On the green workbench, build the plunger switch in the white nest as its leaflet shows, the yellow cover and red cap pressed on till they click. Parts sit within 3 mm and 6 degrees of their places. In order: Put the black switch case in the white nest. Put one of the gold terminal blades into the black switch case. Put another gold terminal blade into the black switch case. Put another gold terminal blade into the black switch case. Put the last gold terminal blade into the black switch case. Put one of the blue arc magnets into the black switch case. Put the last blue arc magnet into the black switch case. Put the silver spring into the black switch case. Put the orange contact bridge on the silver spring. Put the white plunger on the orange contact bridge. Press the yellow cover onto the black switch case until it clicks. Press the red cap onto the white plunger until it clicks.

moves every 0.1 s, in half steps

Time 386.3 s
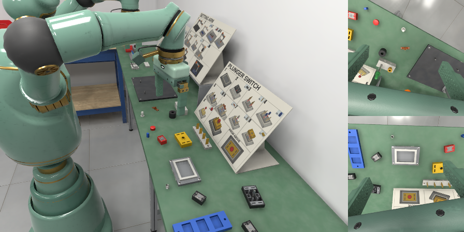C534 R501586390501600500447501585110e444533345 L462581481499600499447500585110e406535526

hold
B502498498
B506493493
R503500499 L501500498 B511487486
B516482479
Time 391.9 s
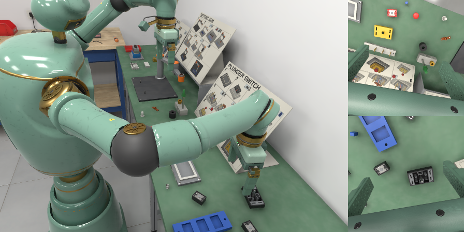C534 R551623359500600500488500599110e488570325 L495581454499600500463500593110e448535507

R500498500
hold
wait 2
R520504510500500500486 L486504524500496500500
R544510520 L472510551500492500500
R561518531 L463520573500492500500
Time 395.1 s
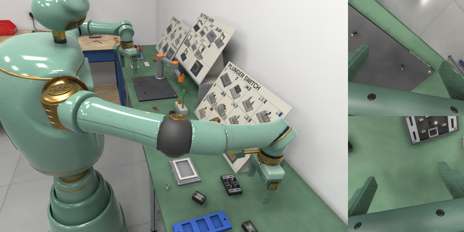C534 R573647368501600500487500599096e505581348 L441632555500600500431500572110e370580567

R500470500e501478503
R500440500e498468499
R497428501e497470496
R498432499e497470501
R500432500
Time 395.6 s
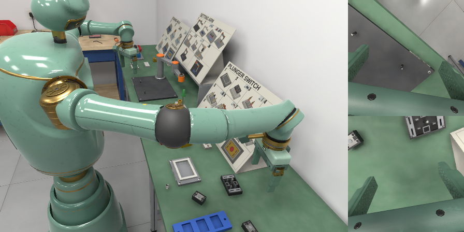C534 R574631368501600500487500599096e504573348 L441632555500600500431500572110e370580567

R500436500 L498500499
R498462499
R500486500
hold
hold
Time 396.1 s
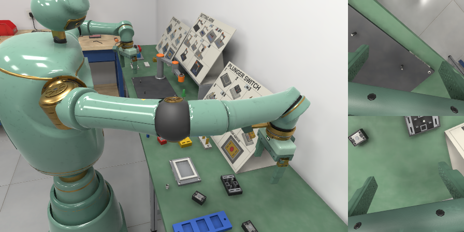C534 R574625368501600500487500599096e504570349 L441632555500600500431500572110e370580567

R474506516500498500500
R448516532500496500500
R435532539500494500500
R433550540499494502500
R448568532499494502500
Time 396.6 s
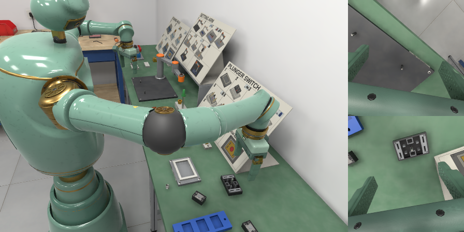C534 R560634377501600499483501598096e499571340 L441632555500600500431500572110e370580567

R467576521502494501500
R484568510502494501500
R494550504
R497526501502498501500
hold
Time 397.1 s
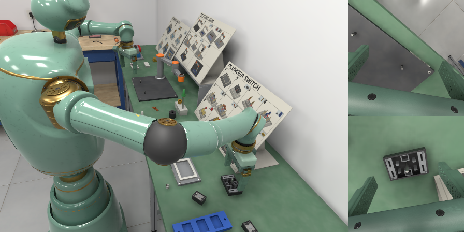C534 R557647379500600500479500598096e499577338 L441632555500600500431500572110e370580567

hold
hold
hold
R499520502
R499540502
R500544500e508510511
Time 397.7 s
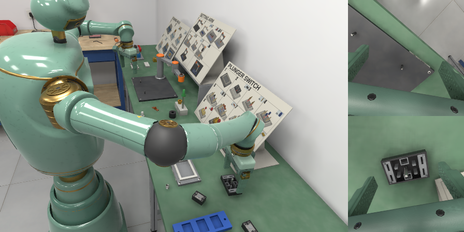C534 R557652380500600500479500598096e500579339 L441632555500600500431500572110e370580567

R500534500e505508507
R500520500501502498500
R500510500
hold
hold
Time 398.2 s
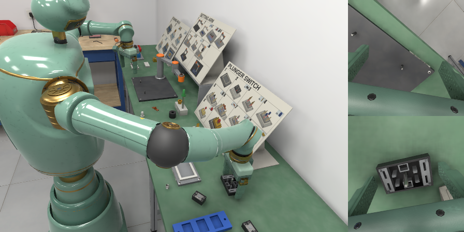C534 R557657380500600500480500598096e501580340 L441632555500600500431500572110e370580567

R498500499500500500460
R498500499500500500460
R498500499500500500460
R500498500500500500490
R500496500500500500490
R495478502500498500490
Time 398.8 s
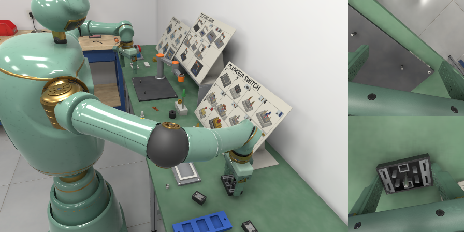C534 R557657380500600500480500598075e501580340 L441632555500600500431500572110e370580567

R487456504
R462450512500498500500
R435456523499496502500
R418466530499494502500
R410478533
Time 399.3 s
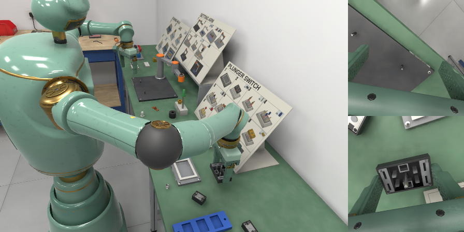C534 R547647384501600500477500597075e496575333 L441632555500600500431500572110e370580567

R407490534499496502500
R405498533499494502500
R416506529
R429514525501496503500
R451522518501496503500e503500504
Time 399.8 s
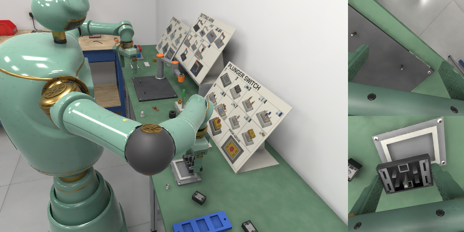C534 R522646393501600499473501596075e493575329 L441632555500600500431500572110e370580567

R470526512502496501500
R484518505
hold
hold
hold
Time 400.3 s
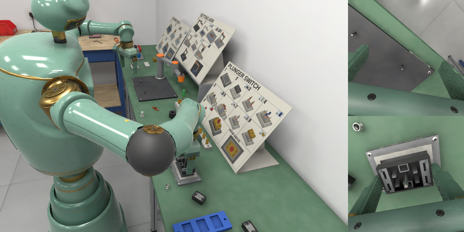C534 R517650395500600500471500596075e493575330 L441632555500600500431500572110e370580567

R500506500
R500516500
R500516500
R498512499
R498512499
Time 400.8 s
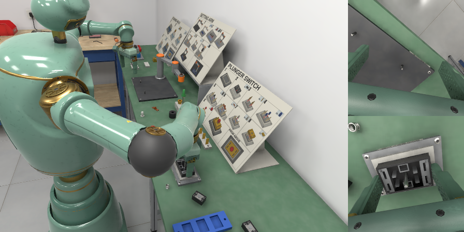C534 R518654395500600500471500596075e494576330 L441632555500600500431500572110e370580567

R500512500
hold
hold
R498502499500500500514
R498502499500500500508
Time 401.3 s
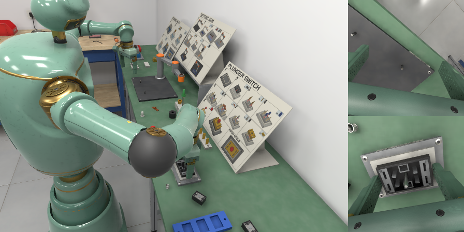C534 R517655395500600500471500596089e494577330 L441632555500600500431500572110e370580567

hold
R500500500
R500496500
R503472504
R506448510
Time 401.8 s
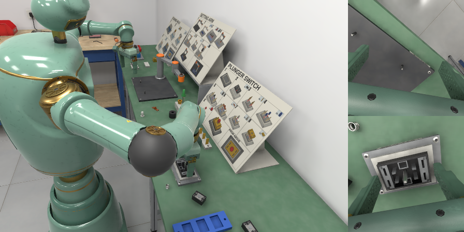C534 R518651396500600500471500596083e494576330 L441632555500600500431500572110e370580567

R520442532
R537448556
R549462576
R554474583500500500460
R553486585500500500460
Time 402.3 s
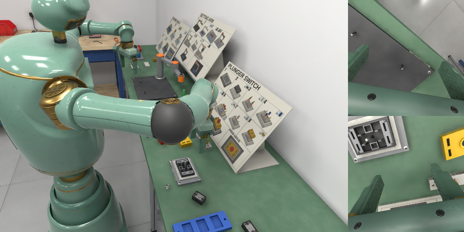C534 R530640413500600500471500596059e502569346 L441632555500600500431500572110e370580567

R553496585500500500460
R550506579500500500475
R543514566501500498500
R531522545
R518528527
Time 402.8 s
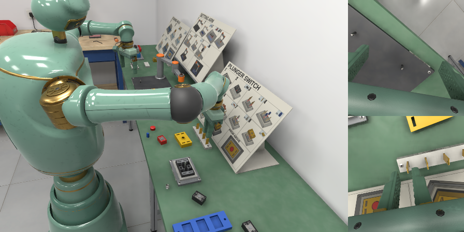C534 R541644431499600499471500596019e509571367 L441632555500600500431500572110e370580567

R508520511
R504506502
hold
hold
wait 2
R499516497
